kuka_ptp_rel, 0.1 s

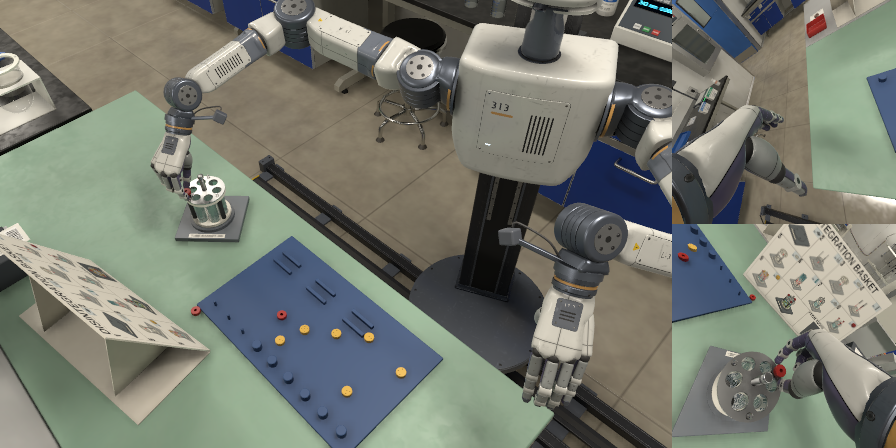R joints 61 109 -75 81 123 -47 -38, 367 -703 127, 0 0 -100, 100 -1 0, 8, tips 6 32 125, 26 64 126, 7 45 69, -10 42 62, -21 40 56. L joints 80 30 -60 100 51 -98 56, 608 112 230, 0 0 -100, -100 0 0, 96, tips 15 12 123, 21 -106 124, 4 -106 125, -13 -107 122, -28 -104 102. Torso joints 630. Base. Camera 1084 14 1008, -61 -28 -74, -37 93 -6

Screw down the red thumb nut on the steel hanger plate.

R: GRIP(0.0)
R: SET_thumb({thumb_x 2.9, thumb_y 3.6, thumb_z -0.3})
R: SET_index({index_x -2.2, index_y -3.2, index_z -0.8})
